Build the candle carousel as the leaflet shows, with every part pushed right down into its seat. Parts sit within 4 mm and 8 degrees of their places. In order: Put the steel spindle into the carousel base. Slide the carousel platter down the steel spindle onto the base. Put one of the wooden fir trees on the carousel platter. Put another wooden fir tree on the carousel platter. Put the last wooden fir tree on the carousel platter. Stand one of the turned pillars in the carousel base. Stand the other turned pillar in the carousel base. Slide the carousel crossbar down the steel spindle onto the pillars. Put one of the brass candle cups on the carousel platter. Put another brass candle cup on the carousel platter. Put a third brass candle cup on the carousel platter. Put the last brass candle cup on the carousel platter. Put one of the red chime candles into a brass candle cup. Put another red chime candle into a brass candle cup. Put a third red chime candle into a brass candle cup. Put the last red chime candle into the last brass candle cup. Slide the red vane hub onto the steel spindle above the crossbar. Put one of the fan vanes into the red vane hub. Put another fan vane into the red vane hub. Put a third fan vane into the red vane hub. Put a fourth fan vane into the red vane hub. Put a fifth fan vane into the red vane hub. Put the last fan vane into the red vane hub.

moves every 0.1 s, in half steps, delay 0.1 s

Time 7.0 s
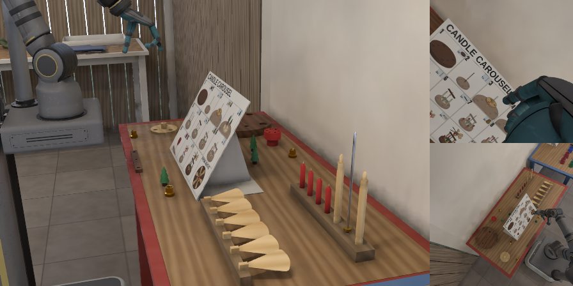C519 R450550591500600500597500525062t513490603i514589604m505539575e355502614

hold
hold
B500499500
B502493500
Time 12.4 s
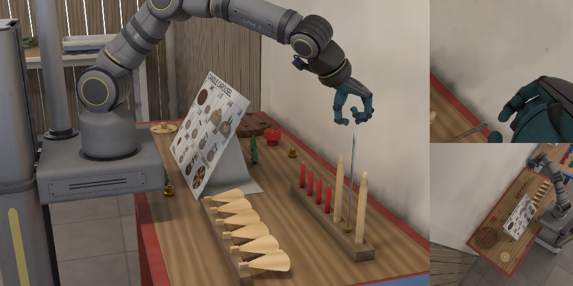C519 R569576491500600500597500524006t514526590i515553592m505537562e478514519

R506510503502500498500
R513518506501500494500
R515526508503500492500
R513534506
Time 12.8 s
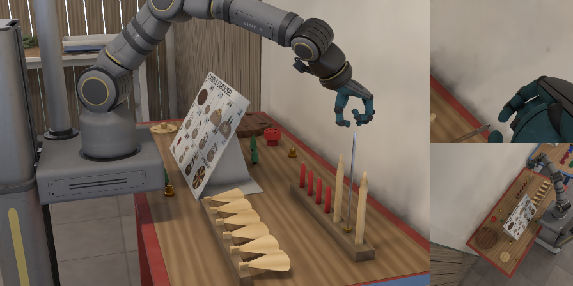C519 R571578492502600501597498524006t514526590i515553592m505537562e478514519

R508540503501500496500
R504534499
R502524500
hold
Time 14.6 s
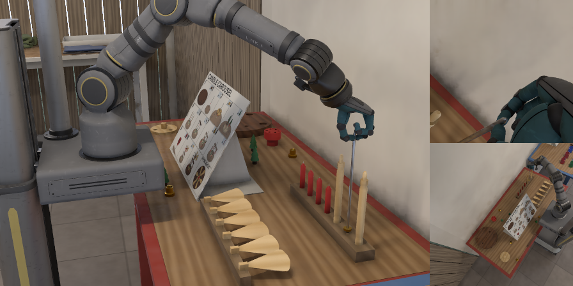C519 R572586493505600501597495524000t515533589i516546590m505537557e480516517

Ri502488494m500500497
Rt502512494
Rt502513493i503487492m500500498
Rt502513492m500501498
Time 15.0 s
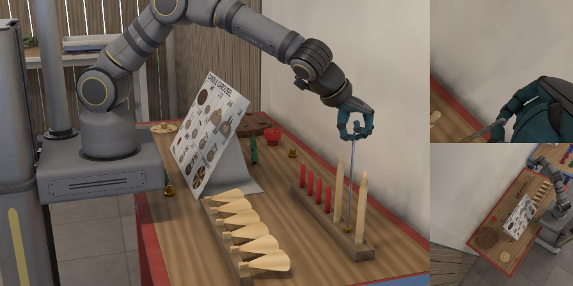C519 R572586493505600502597495524000t515532590i516546591m505537555e480516517

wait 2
Rt501507496i501493496
Rt499500500i500499500m500499501
Rt500499500i500501500
Rt500498500i500502500
Rt500497500i499503500
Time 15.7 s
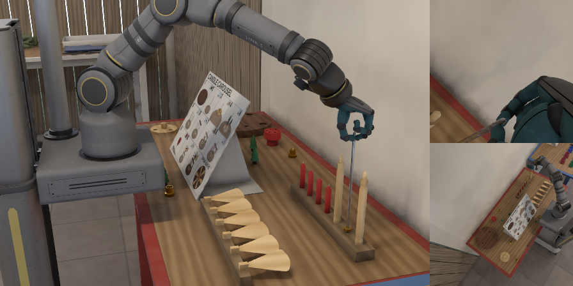C519 R572586493505600502597495524000t514532590i516546591m505537554e480516517

Rt500497500i499503500
Rt500496500i499504500
Ri499504500m500500504
Rt500498501m500500505
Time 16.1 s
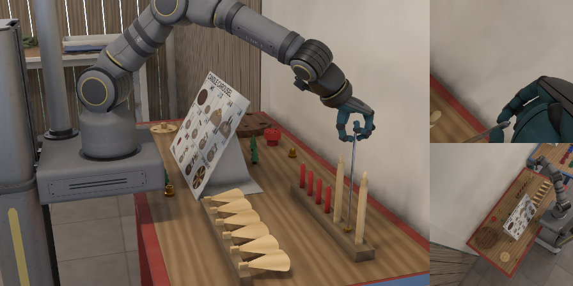C519 R572586493505600502597495524003t515528589i515550591m505537554e480516517

Rm500500505
Rt500499501m500500505
Rm500500502
Rm500500502
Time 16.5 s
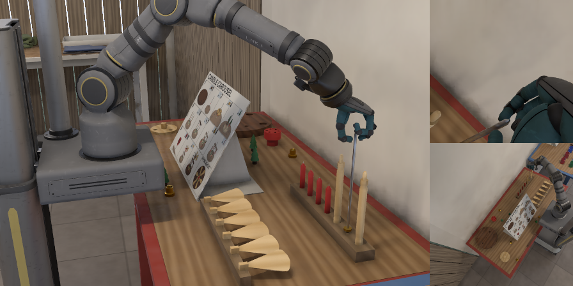C519 R572586493505600501597495524005t514526590i515553591m505536560e480516517

Rm500500502
hold
hold
R500500502t500501500i500499500
R501500504t501506498i501495498m500500498
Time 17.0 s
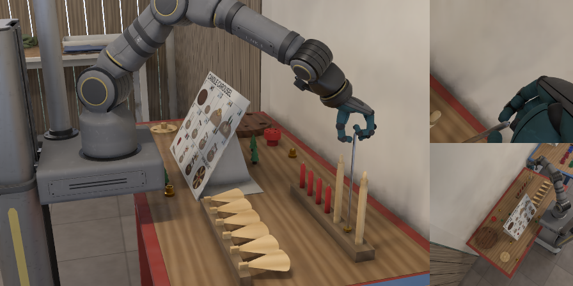C519 R572586493505600501597495524006t514526591i515553591m505536563e480516517

Rt500501500i500499500m500501500
Rt501507497i501494497m500500498
Rt500499501i500501501m500500501
Ri500500501
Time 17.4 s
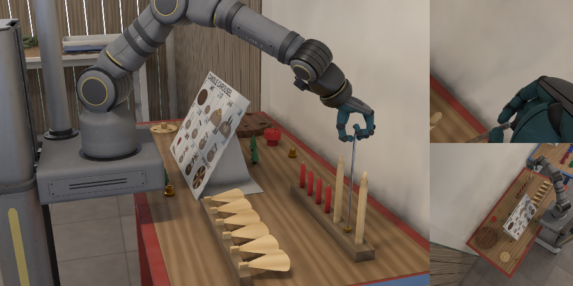C519 R572586493505600501597495524000t515531589i516548590m505536561e480516517

Rt500503499i500497499m500500499
Rt500499500i500500501m500500501
Rt500506497i501495498m500500499
Rt501511495i502491495m500500498
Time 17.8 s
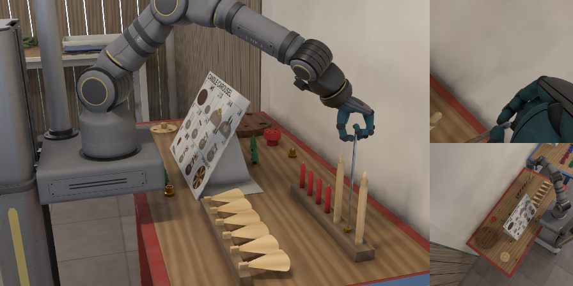C519 R572586493505600501597495524000t515531589i516548591m505536562e480516517

Rt502514493i503488493
Rt501510495i501491495m500500497
Rt501509496m500500497
Rt502511494i503489493
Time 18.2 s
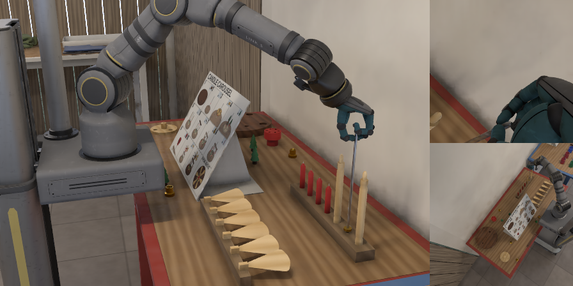C519 R572586493505600501597495524000t515533589i515548591m506536558e480516517

Ri503488493m500500497
Rt502512493i503487492
Rt502513493m500500497
Rt502513492
hold
Rm500501499
Rm500501499
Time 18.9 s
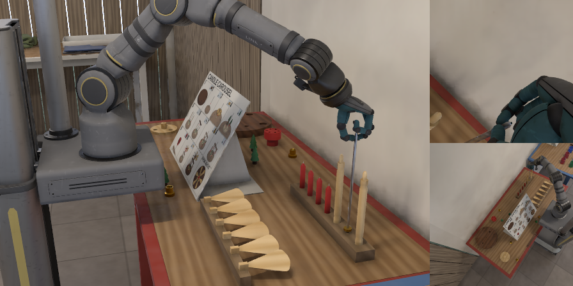C519 R572586493505600501597495524000t515533590i515547591m506537553e480516517

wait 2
R500490500
R500478500
R502462500500500502500
R502456504
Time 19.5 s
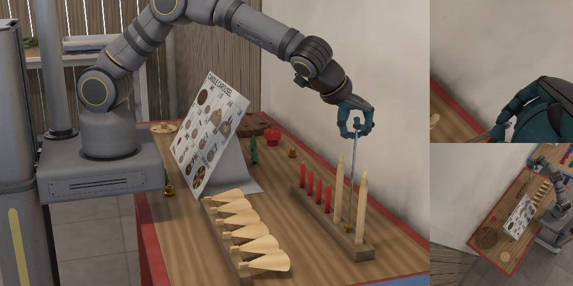C519 R572583493505600501597495524000t515533590i515547591m506537553e479515518

R511454521499500504500
R521456538499500504500
R531456554497500506500
R534458562499500506500
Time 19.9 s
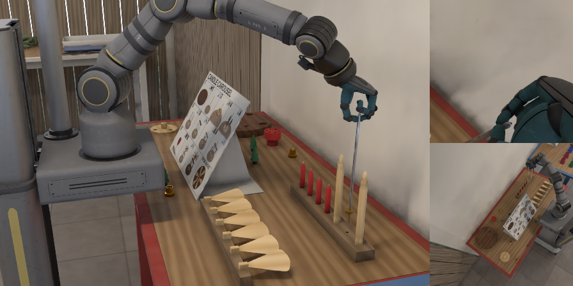C519 R575574499502600501597498524000t515533590i515547591m506537553e480515521

R529466553
R519478538
R508488519
hold
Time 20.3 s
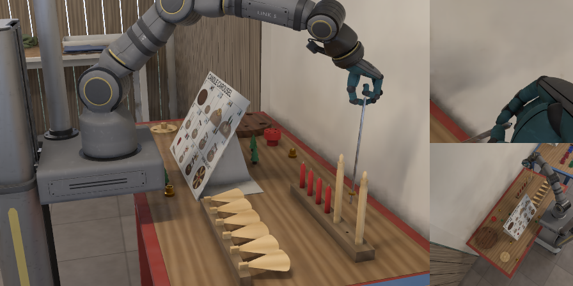C519 R579570507500600500597500524000t515533590i515547591m506537553e482516524

hold
hold
hold
B500505500
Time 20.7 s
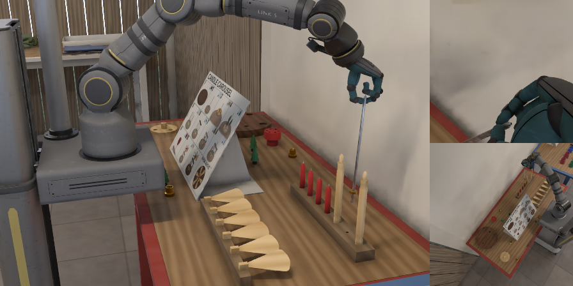C519 R579570507500600500597500524000t515533590i515547591m506537553e481516524

B500513500
B500523500
B500532500
B500540499
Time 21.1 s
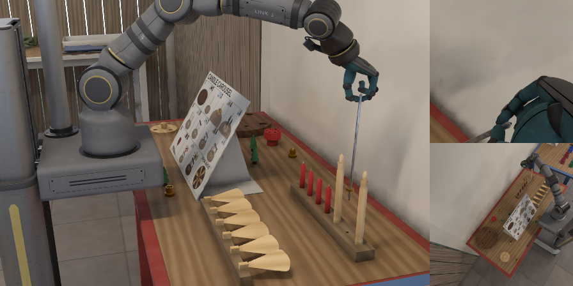C519 R577570515500600501597500524000t515533590i515547591m506537553e479516533

B500548499
B500555499
B499562500
B499566500
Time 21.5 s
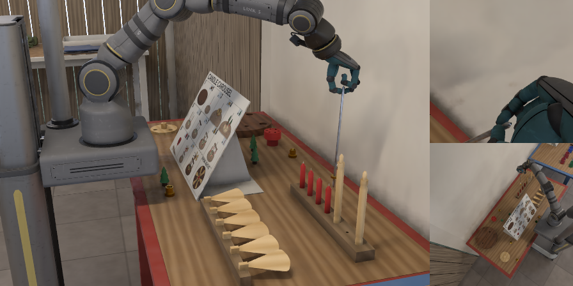C519 R573570533500600501597500524000t515533590i515547591m506537553e475516548

B500569499
B500571499
R502500500 B500573499
B499572500
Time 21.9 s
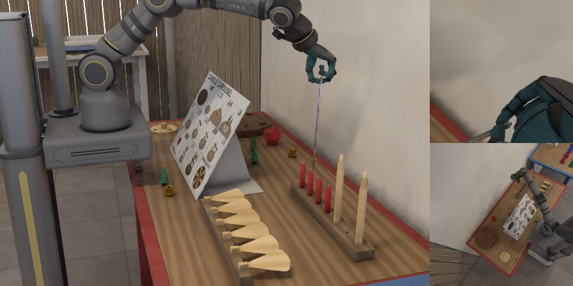C519 R564570565500600500597500524000t515533590i515547591m506537553e466516583

B499570500
B500567499
B500563499
B500557499
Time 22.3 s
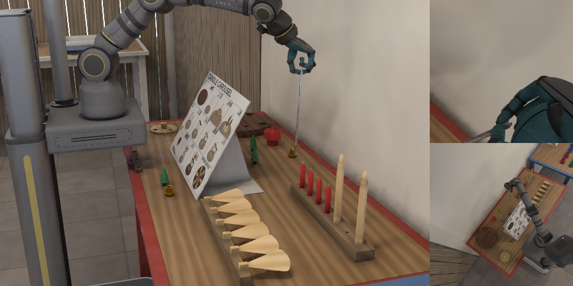C519 R557570592500600500597500524000t515533590i515547591m506537553e459516610

B500550500
B500542500
B500534500
B500525499
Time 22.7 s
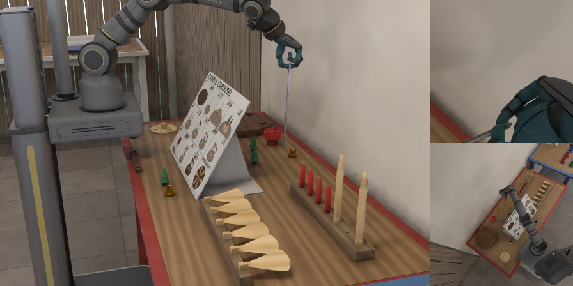C519 R553570610500600500597500523000t515533590i515547591m506537553e455516628

B500515500
hold
hold
hold
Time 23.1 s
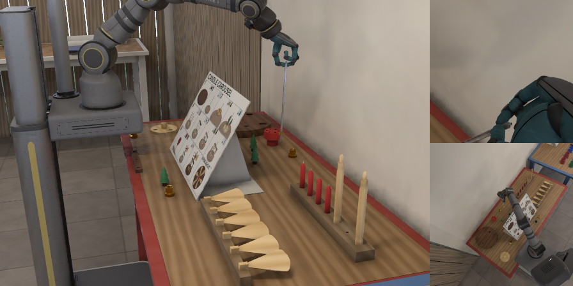C519 R552570613500600500597500523000t515533590i515547591m506537553e454516631

hold
R499498504
R496496513
R490494528
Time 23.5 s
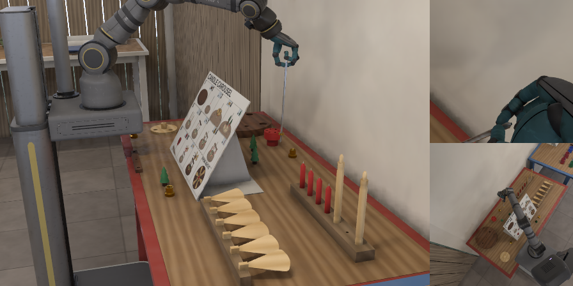C519 R552570614500600500597500523000t515533590i515547591m506537553e454516632

R481490557
R473486586
R466484609
R462486622
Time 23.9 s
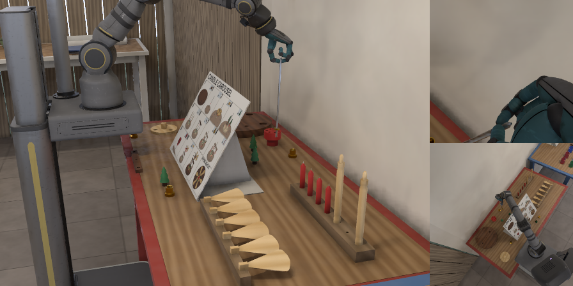C519 R547568628501600500597499523000t515533590i515547591m506537553e447510638

R461488626500500498500
R461492626
R461496626
R461498626
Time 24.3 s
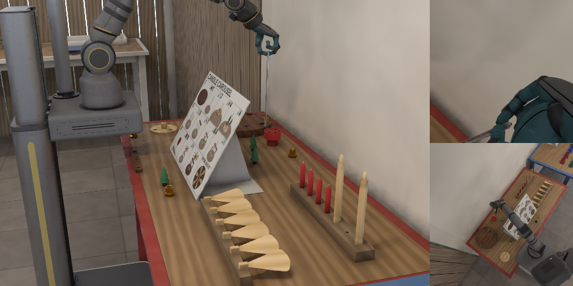C519 R540566651502600500597498523000t515533590i515547591m506537553e438504645

R461502628500498498500
R463506628
R463512626
R463516626500500498500
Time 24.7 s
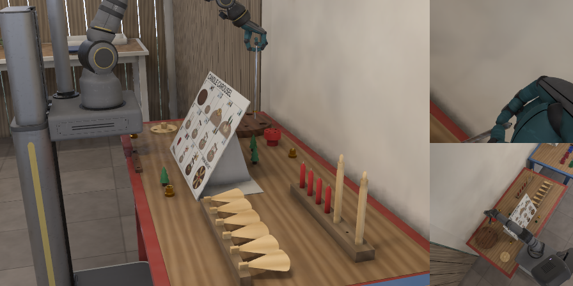C519 R533567674503600500597497524000t515533590i515547591m506537553e432503651

R462522624
R464528622
R467534613
R471538601e491520556
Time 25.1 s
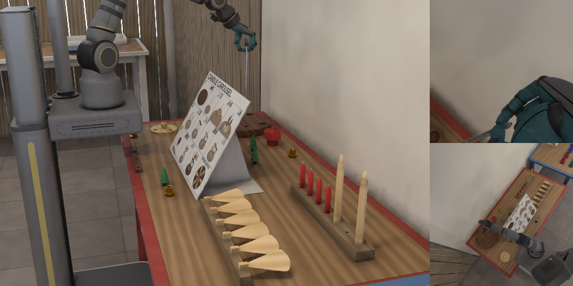C519 R526572697504600500597497524000t515533590i515547591m506537553e430504659

R478534574502500498500
R486528546
R495514521
R499506506
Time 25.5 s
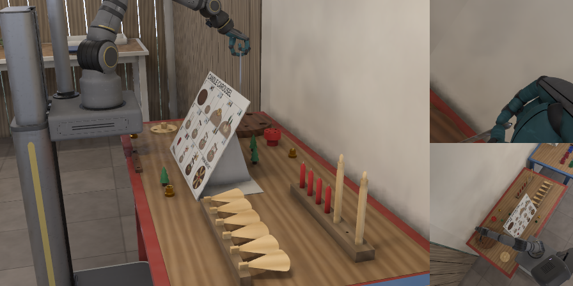C519 R522578708505600500597495524000t515533590i515547591m506537553e429507666

hold
hold
hold
hold
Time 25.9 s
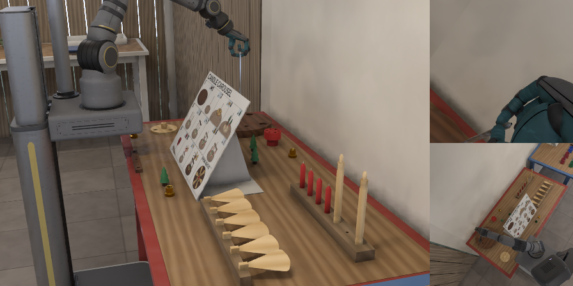C519 R522578708505600500597495524000t515533590i515547591m506537553e429507666

hold
R501498496
hold
hold
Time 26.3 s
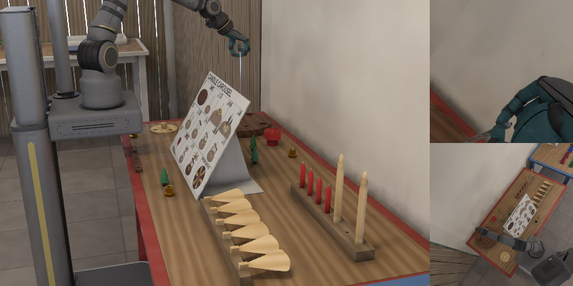C519 R522578708505600500597495524000t515533590i515547591m506537553e429507666

hold
R500502498498500500500
R500506500
R500506500498500502500
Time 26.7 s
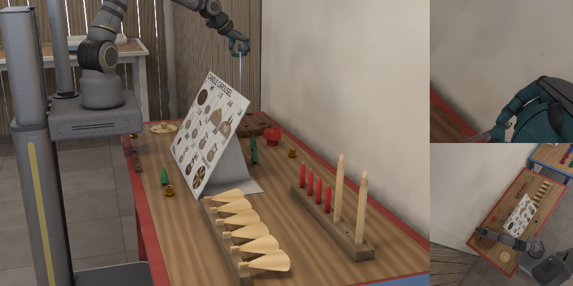C519 R522578708505600500597496524000t515533590i515547591m506537553e429507667

R502506500498500502500
hold
hold
R500500498
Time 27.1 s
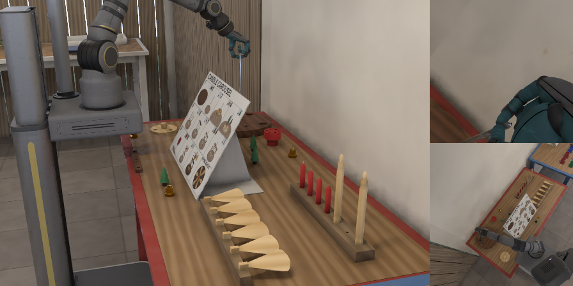C519 R522579708504600499597497524000t515533590i515547591m506537553e429508667

hold
hold
hold
R500500500
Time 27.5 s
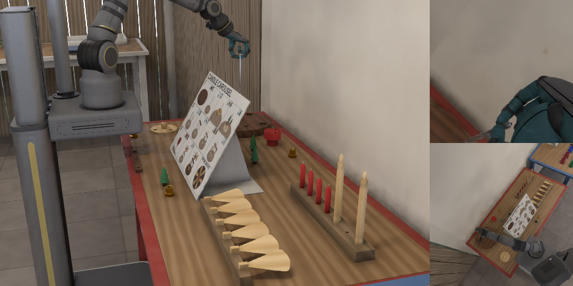C519 R522580708504600499597497524000t515533590i515547591m506537553e429508667

R500504500
R500506500
R500508498
R500508498
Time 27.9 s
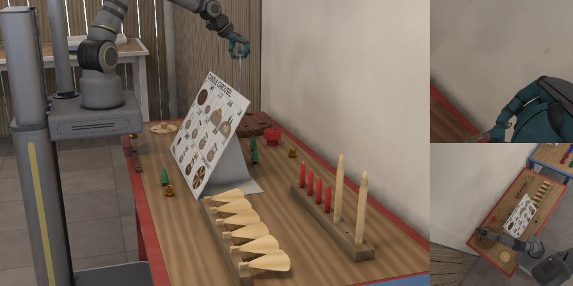C519 R522580708504600499597497524000t515533590i515547591m506537553e429508667

R500510498
R502498498
hold
R502490498
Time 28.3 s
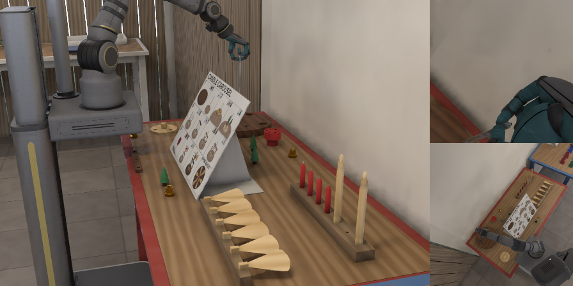C519 R522580708504600499597497524000t515533590i516547591m506537553e429508667

hold
hold
hold
R500494498
R500490498
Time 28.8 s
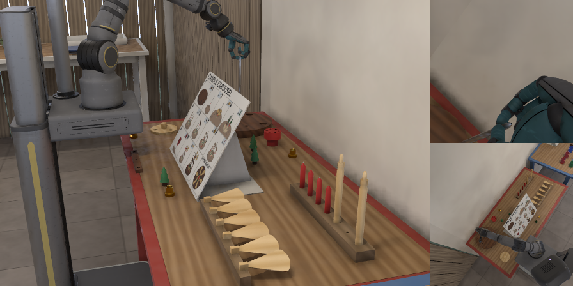C519 R522580708504600499597497524000t515533590i516547591m506537553e429508667

hold
hold
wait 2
R502500498
R502504498
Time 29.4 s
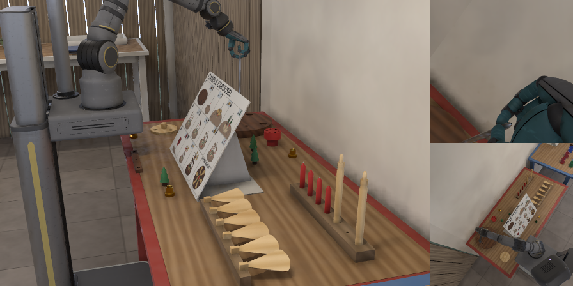C519 R522579708504600499597497524000t515533590i516547591m506537553e429508667

R502506498
R502508498
R502508498
R500510498
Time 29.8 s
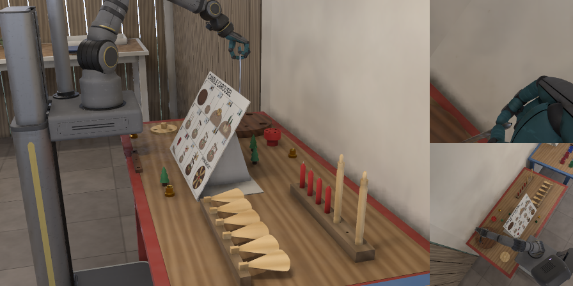C519 R522580708504600499597497524000t515533590i516547591m506537553e429508667

R500498498
hold
hold
hold
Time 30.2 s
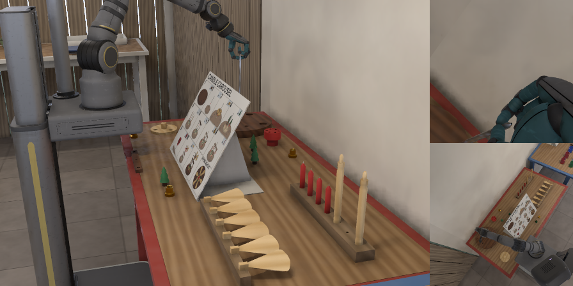C519 R522580708504600499597497524000t515533590i516547591m506537553e429508667

hold
hold
R502494498
R502490498
hold
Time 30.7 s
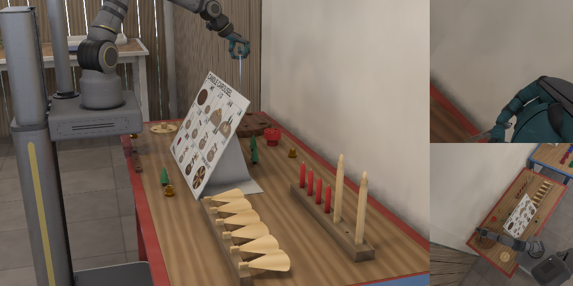C519 R522580708504600499597497524000t515533590i516547591m506537553e429508667

hold
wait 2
R500500498
R498504498
R500506498
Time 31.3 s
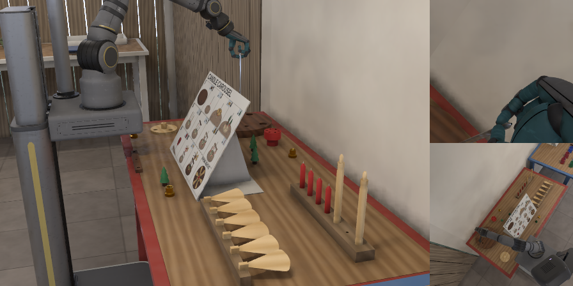C519 R522579708504600499597497524000t515533590i516547591m506537553e429508667

R500508498
R502508498
R500510498
R502498498
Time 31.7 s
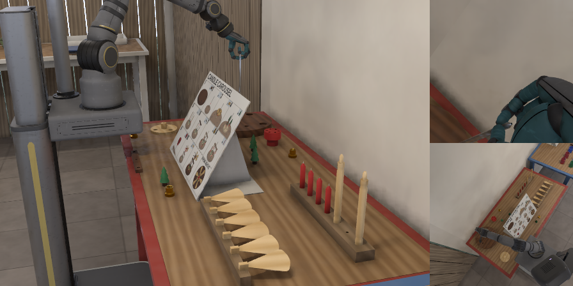C519 R522580708504600499597497524000t515533590i516547591m506537553e429508667

R500498498
hold
hold
hold
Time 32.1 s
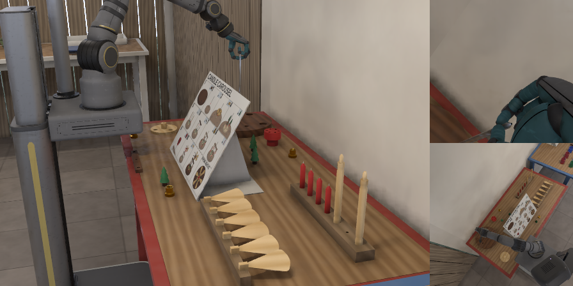C519 R522580708504600499597497524000t515533590i516547591m506537553e429508667

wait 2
R502494500
R502490500
hold
R500494498
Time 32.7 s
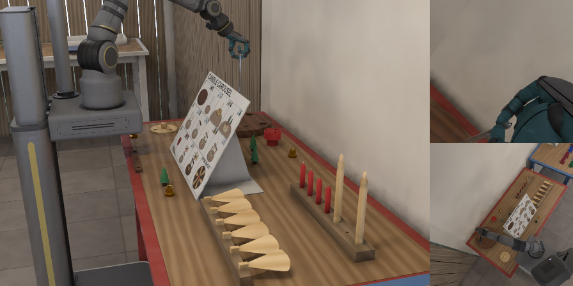C519 R522579708504600499597497524000t515533590i516547591m506537553e429508667

hold
hold
hold
hold
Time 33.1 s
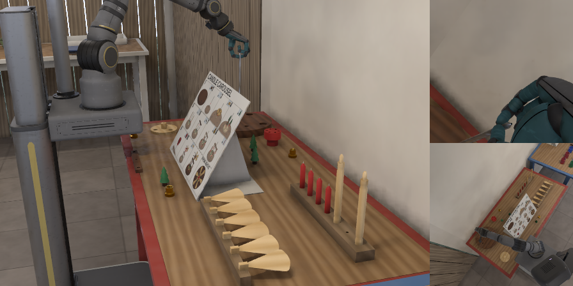C519 R522579708504600499597497524000t515533590i516547591m506537553e429508667

R502502498
R501504496
R499506496
R500506498
R500506498
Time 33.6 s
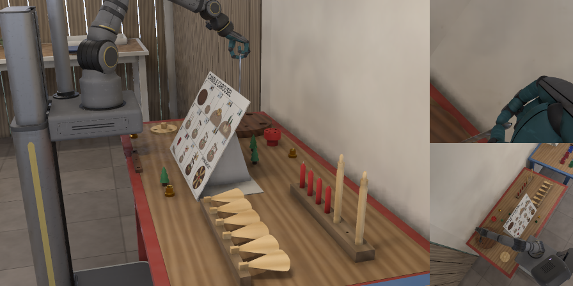C519 R522580708504600499597497524000t515533590i516547591m506537553e429508667

R502508498
R500510498
R500498498
hold
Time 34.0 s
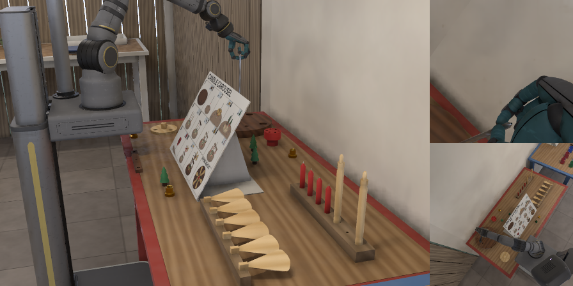C519 R522580708504600499597496524000t515533589i516547591m506537553e429508667

hold
hold
hold
hold
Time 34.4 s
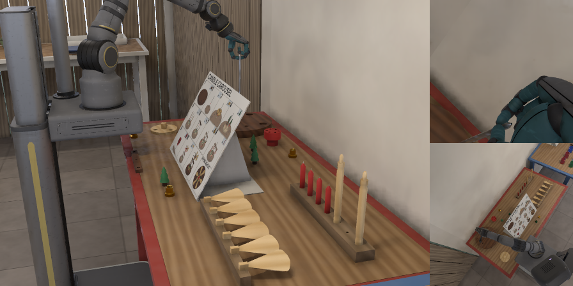C519 R522580708504600499597497524000t515533590i516547591m506537553e429508667

R502494500
R502490500
hold
hold
hold
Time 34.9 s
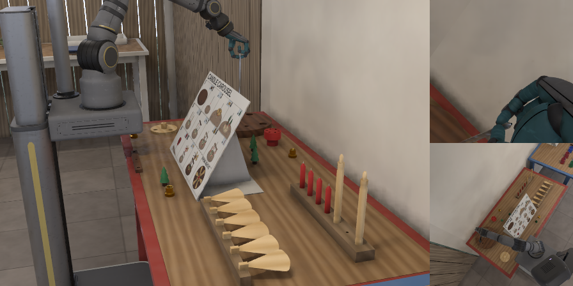C519 R522579708504600499597497524000t515533590i516547591m506537553e429508667

hold
R501500496
R503504494
R503506496
R502508498
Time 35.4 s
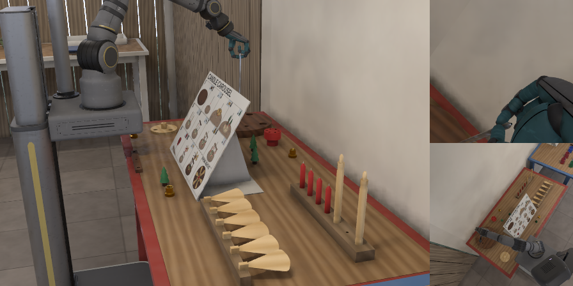C519 R522580707504600499597497524000t515533590i516547591m506537553e429508667

R502508498
R502508498
R502510498
R500512498
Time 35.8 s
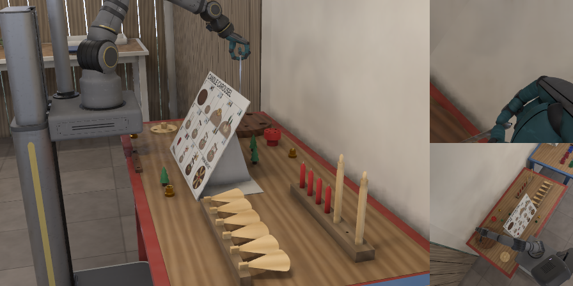C519 R523581707504600499597497524000t515533590i516547591m506537553e430508667

R500512498
R500512498
R500512498
R500512498
